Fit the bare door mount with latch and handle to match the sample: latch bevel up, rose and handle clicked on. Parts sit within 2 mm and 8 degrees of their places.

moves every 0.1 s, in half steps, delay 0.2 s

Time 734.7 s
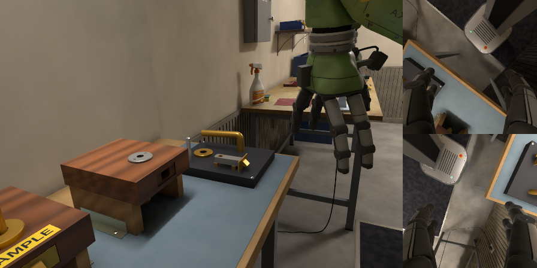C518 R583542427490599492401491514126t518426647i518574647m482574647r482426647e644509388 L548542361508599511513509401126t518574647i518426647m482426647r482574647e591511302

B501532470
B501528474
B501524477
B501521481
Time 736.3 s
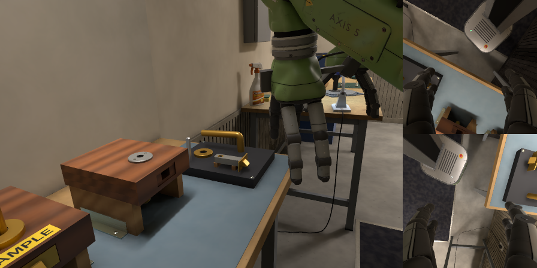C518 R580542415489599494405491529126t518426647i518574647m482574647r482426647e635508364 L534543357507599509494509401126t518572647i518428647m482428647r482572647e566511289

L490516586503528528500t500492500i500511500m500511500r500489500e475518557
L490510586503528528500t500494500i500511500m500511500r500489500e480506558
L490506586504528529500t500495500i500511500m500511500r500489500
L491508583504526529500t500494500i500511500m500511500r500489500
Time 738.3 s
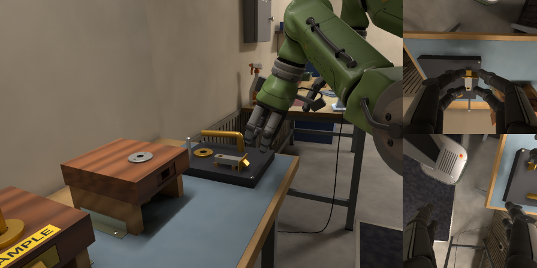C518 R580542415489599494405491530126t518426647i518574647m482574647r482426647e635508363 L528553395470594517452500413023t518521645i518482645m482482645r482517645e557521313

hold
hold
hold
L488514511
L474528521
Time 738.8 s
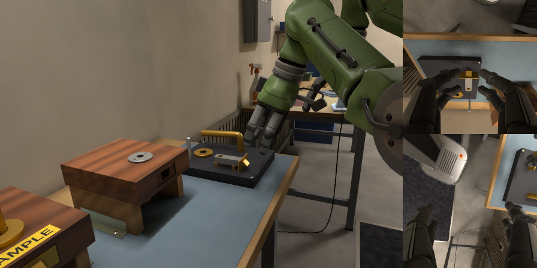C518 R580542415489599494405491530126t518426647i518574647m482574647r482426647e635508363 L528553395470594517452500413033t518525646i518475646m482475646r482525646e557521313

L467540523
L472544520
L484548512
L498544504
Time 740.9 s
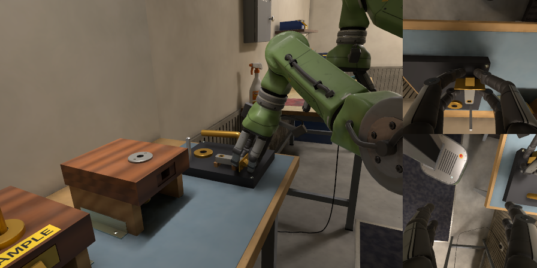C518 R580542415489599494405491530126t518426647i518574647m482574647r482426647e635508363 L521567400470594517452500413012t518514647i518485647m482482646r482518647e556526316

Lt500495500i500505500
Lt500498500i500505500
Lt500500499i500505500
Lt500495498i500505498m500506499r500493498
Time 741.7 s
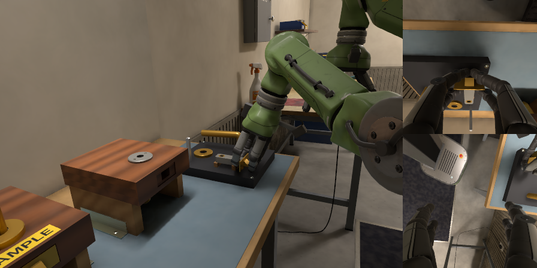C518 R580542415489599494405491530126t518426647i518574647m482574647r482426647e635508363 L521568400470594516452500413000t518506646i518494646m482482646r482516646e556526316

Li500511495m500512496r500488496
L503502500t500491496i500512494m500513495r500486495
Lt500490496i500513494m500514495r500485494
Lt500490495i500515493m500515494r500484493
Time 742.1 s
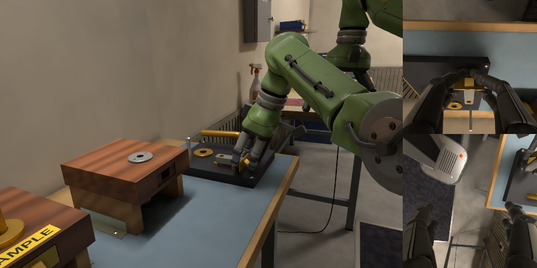C518 R580542415489599494405491530126t518426647i518574647m482574647r482426647e635508363 L521568400470594517452500413000t518505646i518494645m482483646r482515646e556526316

L502498499t500489495i500516492m500517494r500483493
L504480495503500505500t500495498i500507497m500508498r500492497
L504458485506500508500t500499499i500502499m500503499r500497499
L503448456503500508500t500499499i500501499
L496450426r500496499
L481468408
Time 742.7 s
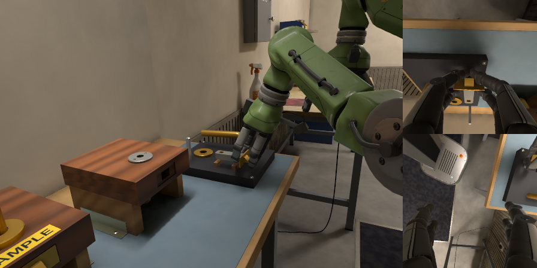C518 R580542415489599494405492530126t518426647i518574647m482574647r482426647e635508363 L521564399468593519451501413000t518505646i518493646m482482646r482515646e557526314

L465488402
L455500402e523496429
L453502403i500503499e532492438
L455502407e539492448
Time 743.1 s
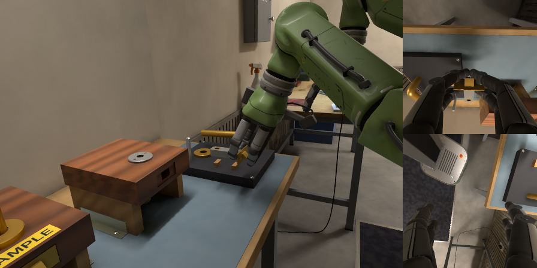C518 R580542415489599494405491530126t518426647i518574647m482574647r482426647e635508363 L517556381466592519451501413000t518506646i518492646m482482646r482516646e559525300

L456502411e542494463
L457502430
L457500454500498503500
L466502483
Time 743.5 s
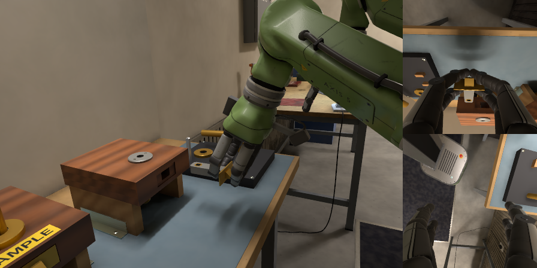C518 R580542415489599494405492530126t518426647i518574647m482574647r482426647e635508363 L507556362467592519451501413000t518506646i518492646m482482646r482516646e567523287

L476502500
L489500505
hold
L504500499500500500500
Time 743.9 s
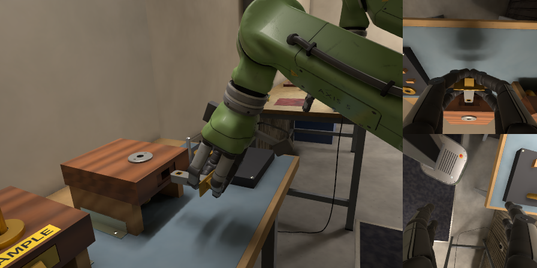C518 R580542415489599494405491530126t518426647i518574647m482574647r482426647e635508363 L499557356466592519452500412000t518506646i518493646m482482646r482516646e569523289

hold
hold
Lt500497500i500504499
hold
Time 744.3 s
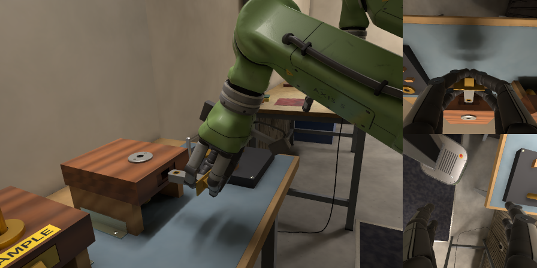C518 R580542415489599494405491530126t518426647i518574647m482574647r482426647e635508363 L498556357466592519452500412000t518506646i518493646m482482646r482516646e569523289

Lt500497499
L503500500
L498500504501500502500
L490500507
L487502509501500502500
L483500510t500498499
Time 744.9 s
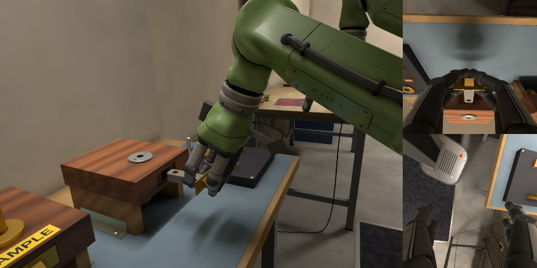C518 R580542415489599494405491530126t518426647i518574647m482574647r482426647e635508363 L497556357466592519452500412000t518505646i518492646m482482646r482516646e568523290

L478500513
L474500516
L471500518i500503499
L470500519
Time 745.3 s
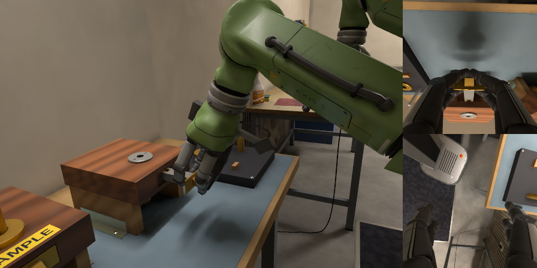C518 R580542415489599494405491530126t518426647i518574647m482574647r482426647e635508363 L492556360465592520452501412000t518506646i518493646m482482646r482516646e566524293

L474500516
L483500510
L492500506t500491496i500513494m500514495r500486495
Lt500484492i500523488m500523490r500476489
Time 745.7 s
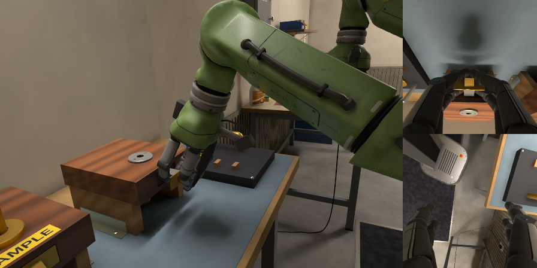C518 R580542415489599494405491530126t518426647i518574647m482574647r482426647e635508363 L486556363465592520452501412000t518506646i518493646m482482646r482516646e561525299

Lt501480488i500529482m500531485r500469484
Lt501478486i500531479m500533482r500467481
hold
Lt500479487
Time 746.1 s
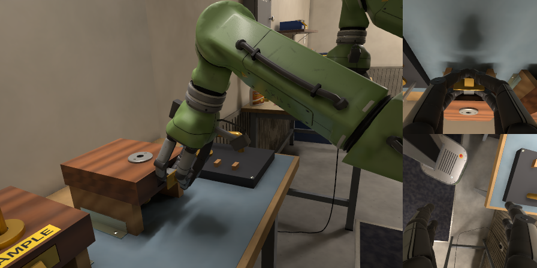C518 R580542415489599494405491530126t518426647i518574647m482574647r482426647e635508363 L485556364465592520452501412000t519504645i518494645m482483646r482514646e560525300

Lt500483489i500526483m500529485r500471484
Lt500497496i500510493m500517493r500484493
Lt500514500i500490500m500501499r500501499
Lt500519501i500481502m500495501r500507501
Lm500495501r500507501
Li500489502m500495501r500507501
Lt500502500m500498500r500503500
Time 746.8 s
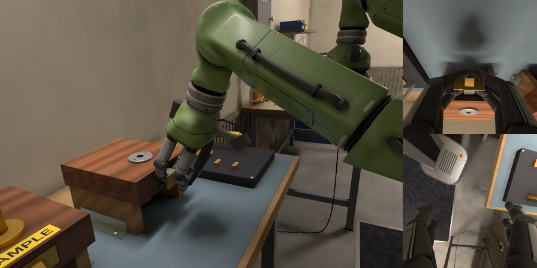C518 R580542415489599494405491530126t518426647i518574647m482574647r482426647e635508363 L485556364465592520452501412011t519515645i518488645m482482646r482517646e560525300

hold
L504500499503500505500t500499500r500499500
L504498499507500513500i500501500
L504496499511500522500
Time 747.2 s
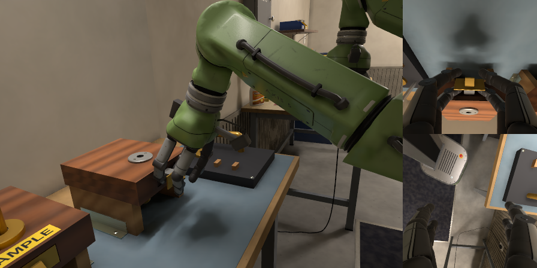C518 R580542415489599494405491530126t518426647i518574647m482574647r482426647e635508363 L485556364465592520452501412030t518523646i518477647m482478647r482523647e560525300

L506492501515500531500
L507492500517500534500t500499501i500501500
L506492501518500536500
L506492501519500533500
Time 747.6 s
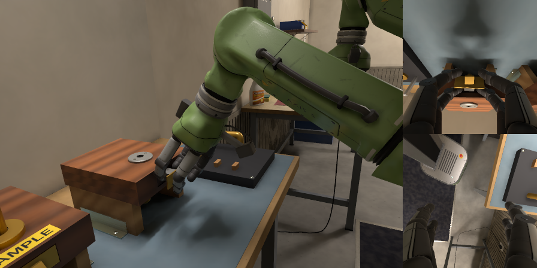C518 R580542415489599494405492530126t518426647i518574647m482574647r482426647e635508363 L485555364453584526452500412029t518523646i518478647m482478646r482522647e566527293

L504490502519500533500
L501490502515500531500
L502496503514500527500
L496498505510500517500
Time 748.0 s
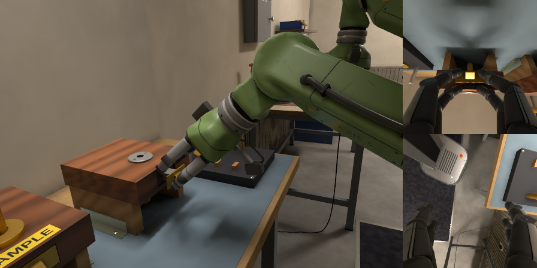C518 R580542415489599494405491530126t518426647i518574647m482574647r482426647e635508363 L485553364435567536452500412027t519522647i518478647m482478646r482522647e573528282

L487500509504500509500
L482500513
L484502512
L490502507
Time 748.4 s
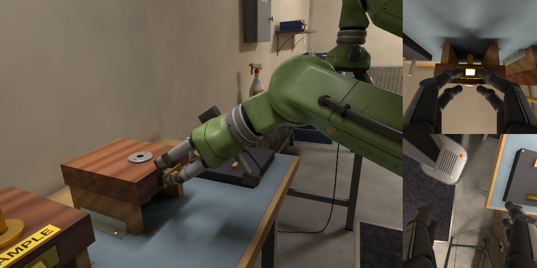C518 R580542415489599494405491530126t518426647i518574647m482574647r482426647e635508364 L483551365427555540452500412027t519522647i518479647m482478646r482522647e575528278

L498500504
hold
hold
hold
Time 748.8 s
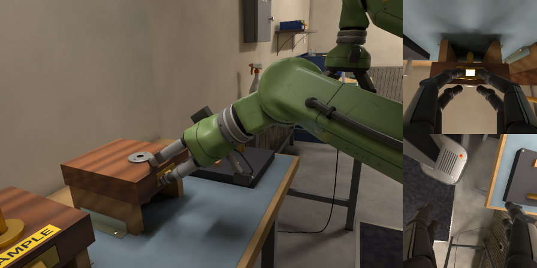C518 R580542415489599494405491530126t518426647i518574647m482574647r482426647e635508363 L480552367426555540452500412027t519521647i518479646m482478646r482522647e574529281

Lt500504499i500496500m500497500r500503499
Lr500503500
Li500495500m500498500
Li500495501
L513496501498500497500t500500501
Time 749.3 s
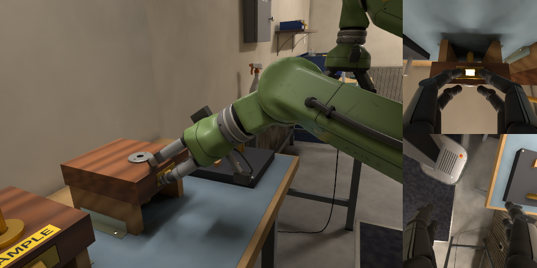C518 R580542415489599494405491530126t518426647i518574647m482574647r482426647e635508364 L480551367427555540452500412030t519524646i518478646m482476646r482523646e574529281

L529486499496500491500t500499500i500502500m500504499r500496499
L535470514490500483500t500494498i500510497m500510497r500490497
L530452545487500478500t500499500i500501500m500499500r500501500
L519446575485500472500t500501501
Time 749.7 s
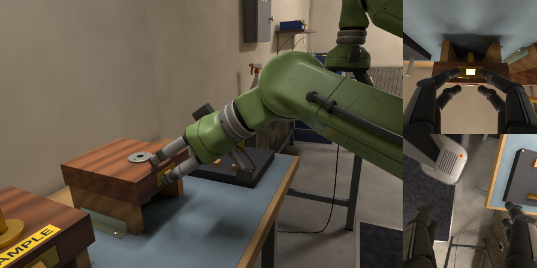C518 R580542415489599494405492530126t518426647i518574647m482574647r482426647e635508363 L482550367428557539452500412034t519525646i518475647m482476646r482524647e573529280

L510452593485500472500
L503466601486500473500
L498484604487500475500
L494496602488500477500
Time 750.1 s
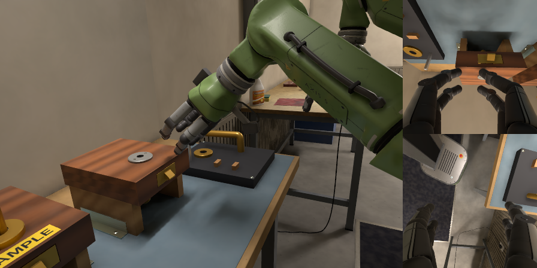C518 R580542415489599494405491530126t518426647i518574647m482574647r482426647e635508363 L486541379440573533452499412031t519524647i518477646m482476646r482524646e560528298

L493502603489500478500
L493504601490500480500
L492506599490500480500
L492518582493500483500
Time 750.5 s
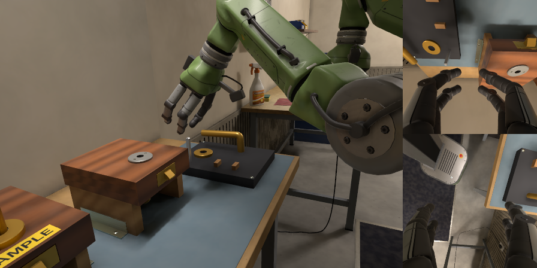C518 R580542415489599494405491530126t518426647i518574647m482574647r482426647e635508363 L485539401453585525452499412032t519524647i518476646m482476646r482525647e548521324

L496534557495500489500
Re493502510 L501542529498502494500e485492520
L503534508
L503522498
